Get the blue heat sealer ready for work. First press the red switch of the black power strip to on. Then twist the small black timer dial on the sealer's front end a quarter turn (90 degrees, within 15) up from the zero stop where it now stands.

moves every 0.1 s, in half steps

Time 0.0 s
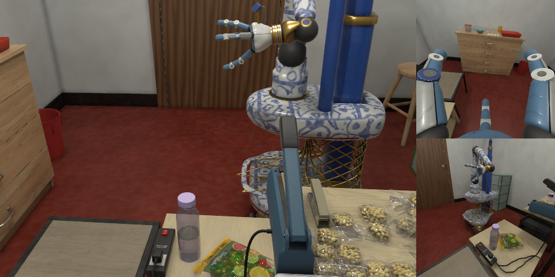C528 R508576555401514508513541590142t500418647i571541647m429541647e577523618

hold
R495506493500498498500t500506500i495497500m505497500
R488518483498496498500t500512500i490494500m510494500
R479534470499492494500t500511500i490494500m510494500
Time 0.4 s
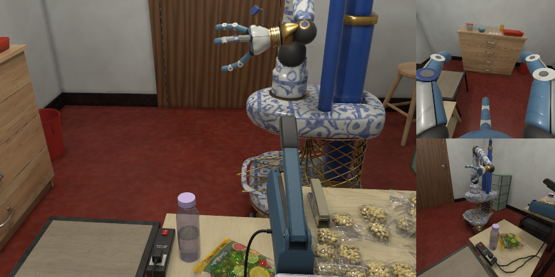C528 R507579552401516506512542590129t500427647i563536647m437536647e577523616

R468548456499488490500t500509499i491495499m509495499
R460556444497482488500t500506500i491495500m509495500
R454564435496478483500t500505500i490495500m510495500
R451568433494474479500t500506500i490494500m510494500
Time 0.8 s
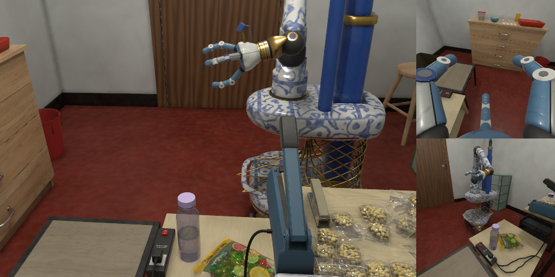C528 R499590541403524495506542590109t500435647i553531647m447531647e573525607

R449568430494472477500t500507500i496498500m504498500
R449566428493470475500t500508500i496498500m504498500
R449566428493470475500i500499500m500499500
R449566432493468473500t500506500i486492499m514491499
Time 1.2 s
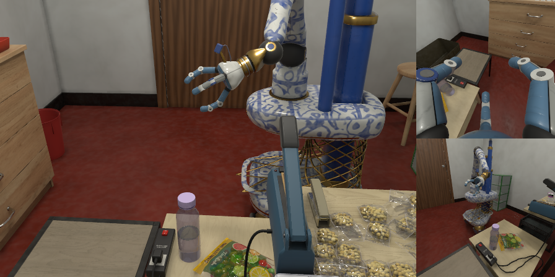C528 R486607523413541473495546588093t500444647i547527647m453527647e567529598

R449564432493468473500t500499500i499499500m501499500
R451562433493468471500t500499500i499500500m501500500
R451562433493470471500t500501500i505503500m495503500
R451564435495470471500
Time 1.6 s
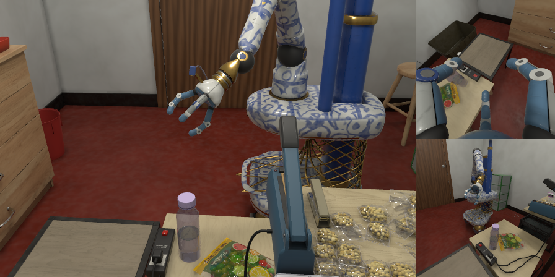C528 R476622508431556454486552584089t500445647i545526647m455526647e556535590

R451568433495470471500
R451568433495470471500
R451570435495472473500
R451574435497474476500
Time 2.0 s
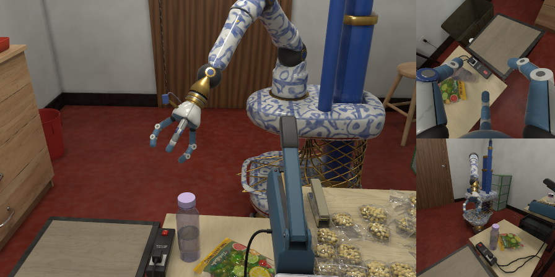C528 R466638493454567442481557580090t500447647i546526647m454526647e539548582

R453578435497478476500
R460578444498482482500
R469576454497488490500
R477564467
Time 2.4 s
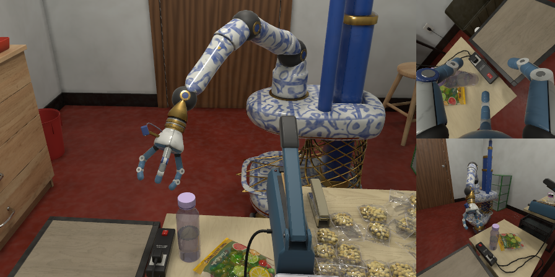C528 R458655482469571437479559578090t500447647i546526647m454526647e528568572

R486546478
R493526487498500500500
hold
hold
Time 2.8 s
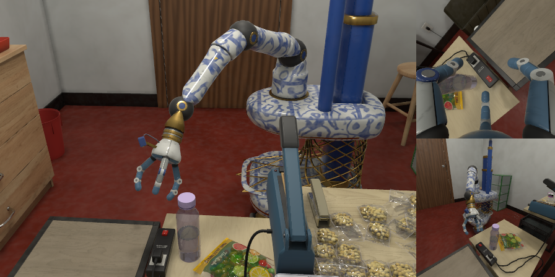C528 R457660480469571437479560577090t500447647i546526647m454526647e525575570

hold
R500500500
R498506496
R497512488
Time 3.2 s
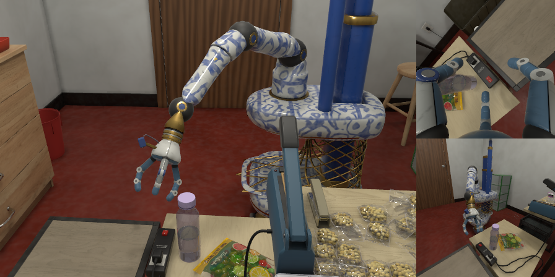C528 R456661479469571437479560577090t500447647i546526647m454526647e525576570

R494520479
R491528473
R489536469
R489538469
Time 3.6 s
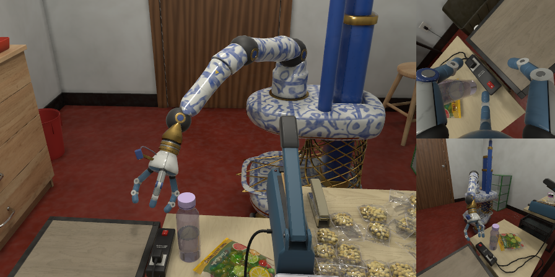C528 R455667473469571437479560577090t500447647i546526647m454526647e525586565

R489538473
R493542475
R494542481
R497540488498500502500
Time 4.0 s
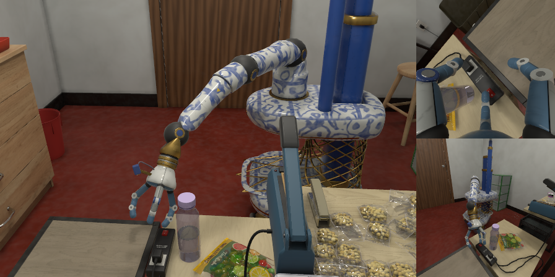C528 R453677468469571437479560577090t500447647i546526647m454526647e525601562

R499532492
R498526496
R498520498
R498516500
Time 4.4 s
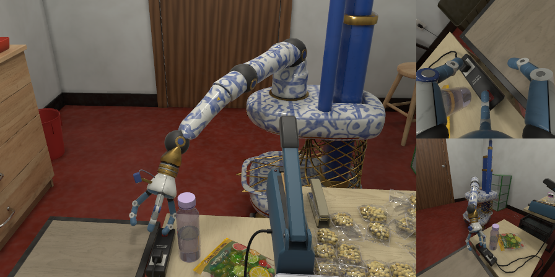C528 R453682467469571436479560577089t500447647i546526647m455525646e525609562

Rm499502500
R500506502
Rm498505500
hold
R500500500t500503500i498499500m503502501
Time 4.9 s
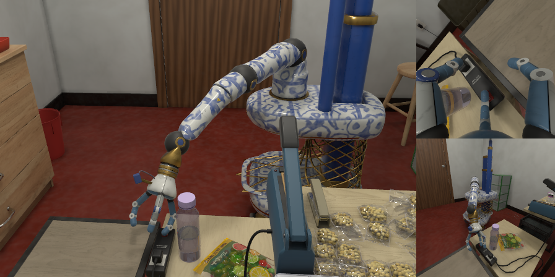C528 R453682467469571436479560577088t500447647i546526647m456523646e525610562

R500484500t500508500i493496500m508498501
R500462500t500512500i490494500m511495500
R504434500500498502500t500512500i490494500m510494500
R508418501502496502500t500512500i490494500m511494500
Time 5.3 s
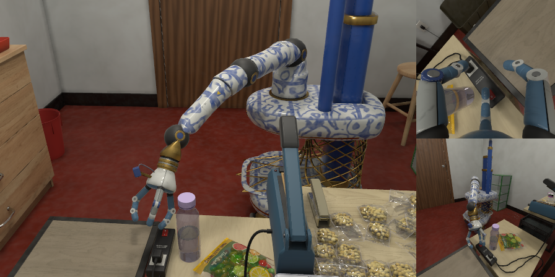C528 R453675467469570436478560577066t500458647i537521647m466520647e525602562

R514404499502492504500t500512500i490494500m511494500
R520396500503488508500t500513500i489494500m511494500e515408512
R528394501503484512500t500508500i489494500m505497500
R534396502503482512500t500506500i495497500m504497500
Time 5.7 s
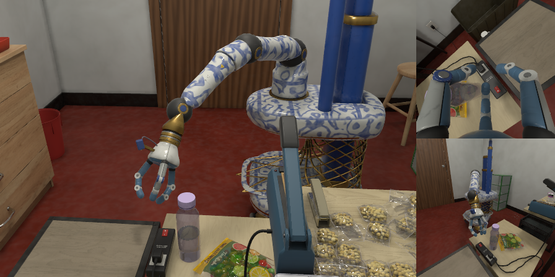C528 R457653467470569434468558575038t500473647i525514647m477513647e529582564

R544400501505482513500i496497500
R552404499505480515500t500507498i493496497m509495497
R561412498504478517500t500501500i498499500m501500500
R569418497504478517500
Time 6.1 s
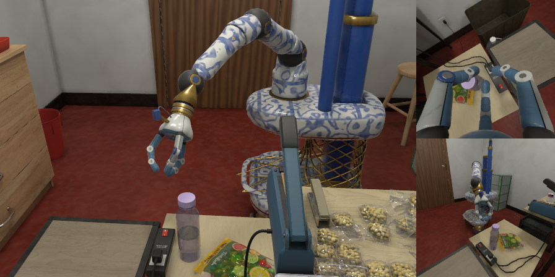C528 R469632467472567432451551571026t500479646i519511645m483510646e536564568

R579424494504478517500
R585434493504478517500t500499500
R591444491504478517500
R596452490505476515500
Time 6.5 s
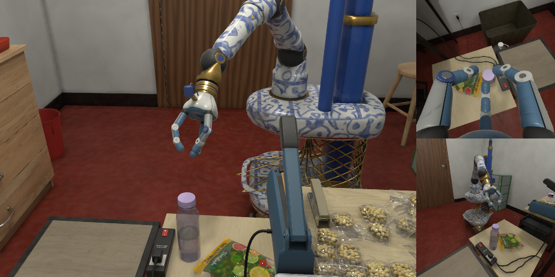C528 R487618465474565429434542563030t500477647i520512647m480512647e547551573

R598460484505476515500
R601468480504478517500
R603476477504480517500
R601482474505480515500e563488492
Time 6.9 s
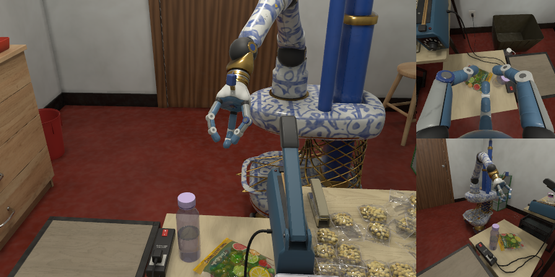C528 R509610461478565427420531551031t500476647i520512647m480512647e559544575

R600490466503482512500e564498485
R599496460503484512500e558506480
R585502457503486510500e555516474
R571504457501488508500e547522471
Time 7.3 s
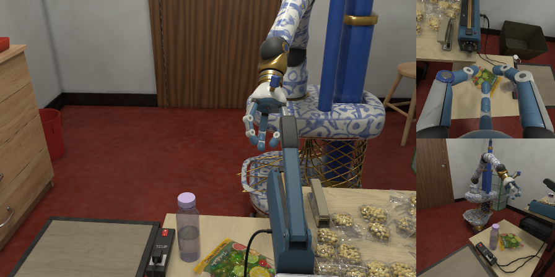C528 R530609453481565426412522541031t500476647i520512647m480512647e572545571

R552504463e533522475
R533502473
R516502486
hold
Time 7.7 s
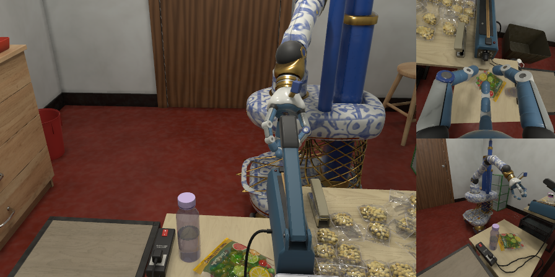C528 R538610447482564426410521539031t500476647i520512647m480512647e577549567

R500500500
hold
R500500500
hold
Re488496503
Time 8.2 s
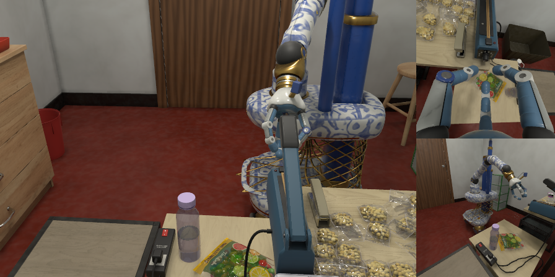C528 R538610447482564425410521539031t500476647i520512647m480512647e577549567

R500502500500500502500
R498506496501500506500
R499514488503500510500
R496522481502500520500
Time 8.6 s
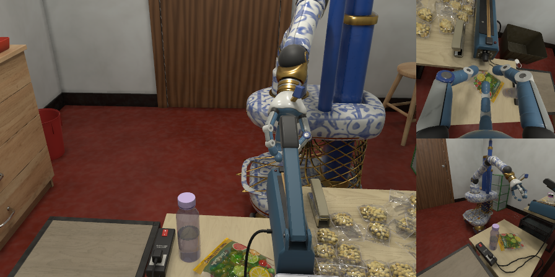C528 R537612445478564426409515539031t500476647i520512647m480512647e577550565

R496526477501498528500
R497528476503498532500
R495526473502498534500
R495522473503500528500
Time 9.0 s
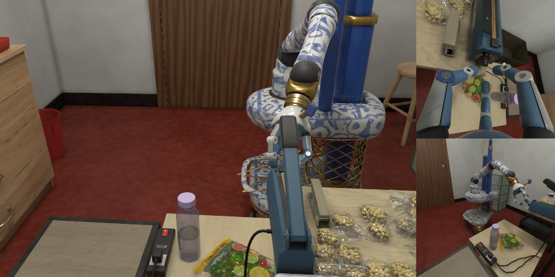C528 R536618439466559427408492537031t500476647i520512647m480512647e585559559

R495520475502500520500
R494516481501500512500
R493510485
hold
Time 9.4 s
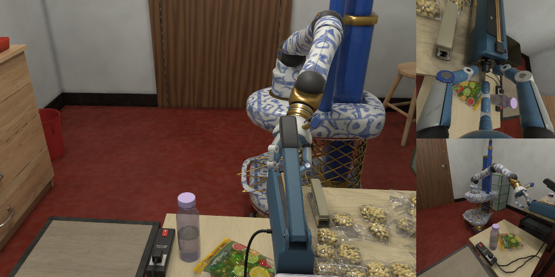C528 R535621436461557428408485537031t500476647i520512647m480512647e588566554

hold
hold
R500500500
Rt500503500i497498500m503498500
R500500496t500509500i492496500m508495500
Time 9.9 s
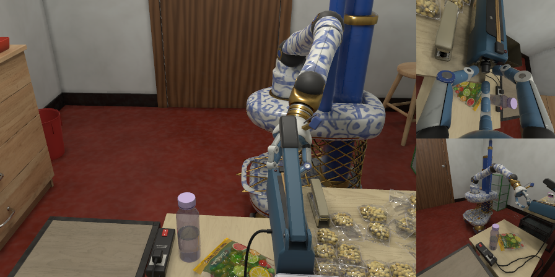C528 R535621435461557428409485538027t500478647i519511647m481511647e588567554

R501500492498500500500t500506500i496498500m504498500
R499500492t500510495i487492493m513492493
R501498494t500521488i474484481m527485481
Rt500530480i464479468m535480468
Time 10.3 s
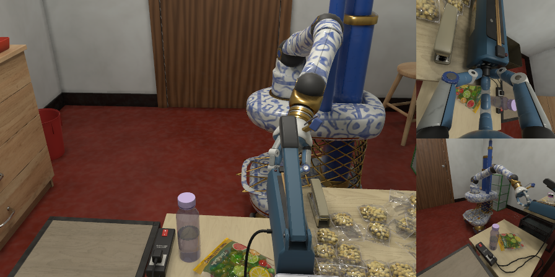C528 R535621434461557427409486538004t500487644i510509644m497502640e588568553

R500498500500500498500t500529481i466477468m526485476e504504498
R500494498499500490500t500525484i476478477m519488484e492500499
R500494500498500480500i479479477m522489480
R500492500497500472500t500521485i478478475m524488478e468488503
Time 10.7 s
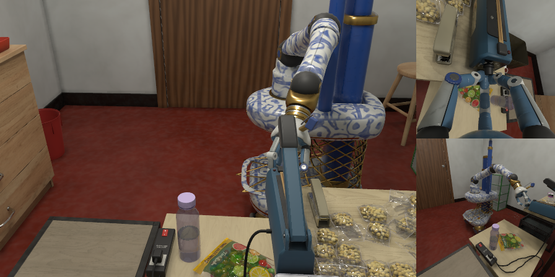C528 R535622434465560428408493538000t500493642i499509640m498499639e585568553

R498492498498500466500t500495503i507495503m496505505e460492502
R498490498496498461500t500508496i493486493m510496495e449490503
R498492498496498461500t500493504i512496506m491508507e445492504
R498494498498498462500t500508496i497488496m507500497
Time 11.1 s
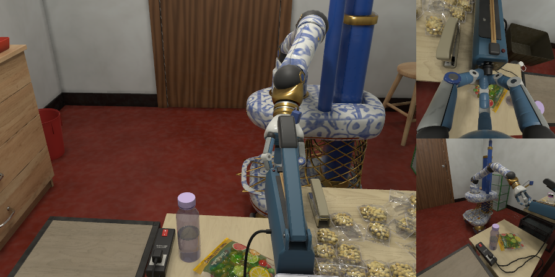C528 R535621434484566426410521538003t500487646i499510642m495499642e576566554

R498494496498500460500t500499500i509494503m496506504
R498496496498500460500t500503499i505492501m501504502
R498496496496498461500t500500501i508494503m498505503
R498498496496498461500t500510495i496487495m509499495
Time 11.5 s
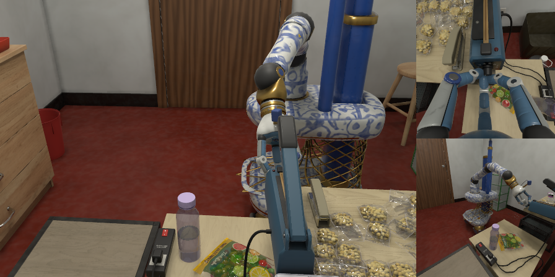C528 R535621434504566425420546537003t500487646i499511643m494499643e566567554

R498498496498500462500t500518489i487482487m519493487
R498498496498500462500
R498498498496498461500t500515492i490484490m516495490
R498498498496498459500t500513493i492485491m515496491
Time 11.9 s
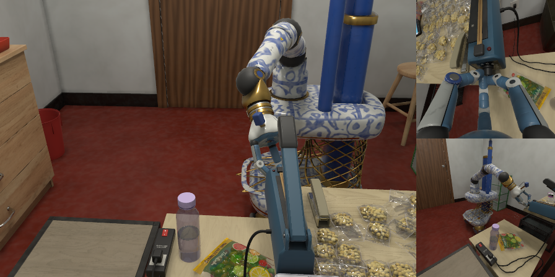C528 R535621434522562424436567537001t500490645i497509641m495498642e557571554

R498498498498500460500i493485492m515496492
R496500498498500462500t500501500i506492502m501504502
R496500498496500461500t500507496i499489497m508500497
R496500498496500461500t500511494i494486494m513498493
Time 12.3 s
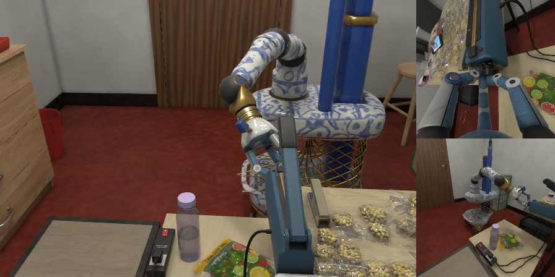C528 R535621434536554424455582536002t500488646i497509642m494498643e548579554

R498500498496500461500t500510495i496487495m511499495
R498500498498498460500t500509496i497488496m510500496
R498500498498498462500t500508496i499488497m509500497
R498502498497500468500t500507497i500489498m507501498
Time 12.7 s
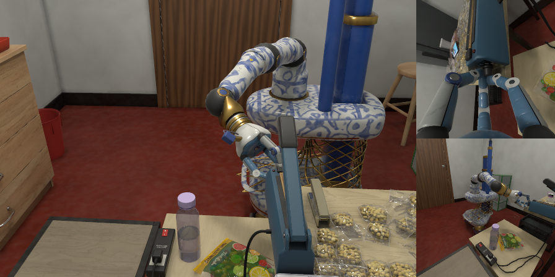C528 R536621434551539423482592535002t500489646i497509642m494498643e542590554

R498502498497500474500t500506498i502490499m506502499
R498502498497500486500t500504498i503491500m504503500
Rt500503498i505492501m503504500
R500500498t500503499i505492502m502504501
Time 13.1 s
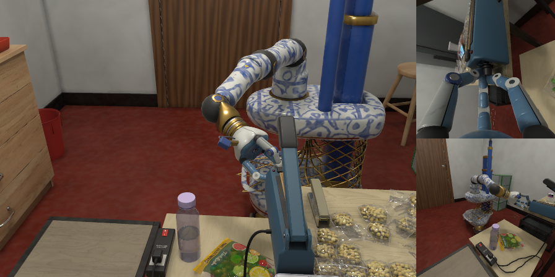C528 R536621434555533423490594534003t500488646i498509643m494498643e539595554

Rt500502499i506493502m501505501
R500500500t500501499i507499502m498505502
R501500506t500500499i508500502m498505502
R505502515t500496500i511500502m495507502
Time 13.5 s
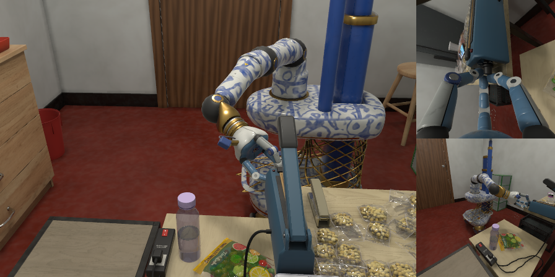C528 R536621434555533423490594533005t500487646i501511644m492500645e540592554

R506500521501500508500t500491501i514502502m491509502
R505496525500500516500t500489501i515502502m489509501
R505492525501500526500t500493500i512502501
R504490521503500532500
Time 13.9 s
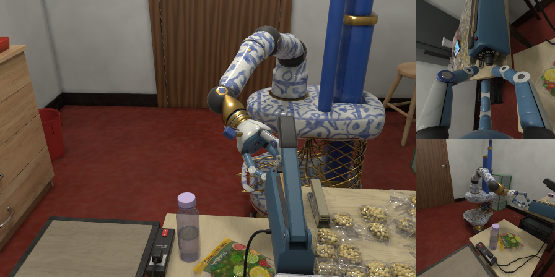C528 R536620440549541423477591534028t500477647i518512646m481511646e542577557

R502490516502500536500
R503490514502500538500
R503488514504500539500
R503488514504500539500
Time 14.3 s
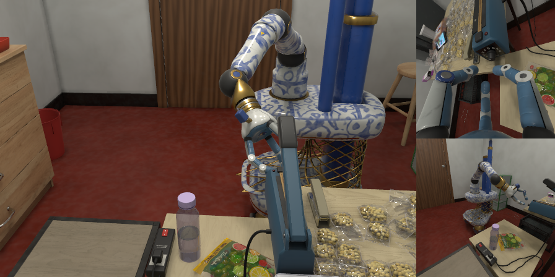C528 R536619442537552423456583535031t500476646i520512646m480511646e549565560

R503488512502500538500
R501488512502502538500
R501488512502502538500
R503486510502500538500
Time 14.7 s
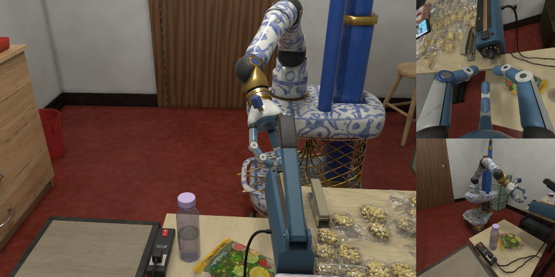C528 R536616446518562423432564535031t500476646i520512646m480511647e558556563

R501486510502500538500
R501486510502502536500
R501486508503502532500
R499486506501500526500
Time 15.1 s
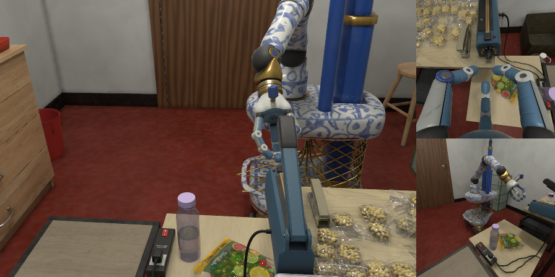C528 R536613447503565424419546536031t500476646i520512646m480511647e566551566

R500490502502500518500
R500496498501502512500
hold
hold
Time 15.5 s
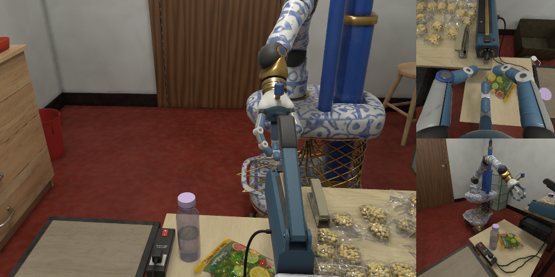C528 R535612447496565424415538537031t500476646i520512646m480511647e570550566

R500498502
hold
Rt500497500i503502500m496502500
R499498506t500491500i508504500m492505500
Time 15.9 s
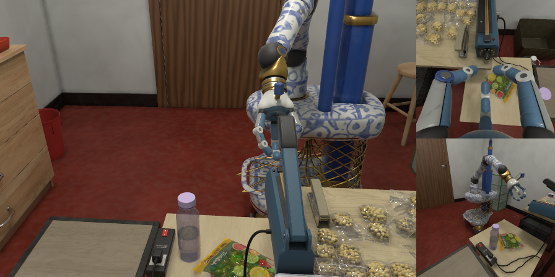C528 R535612447496565424415538537034t500474646i522513646m478512646e570550566

R501492514t500489500i510505500m490506500
R501486528i507504500
R502482538
R502478540m499501500
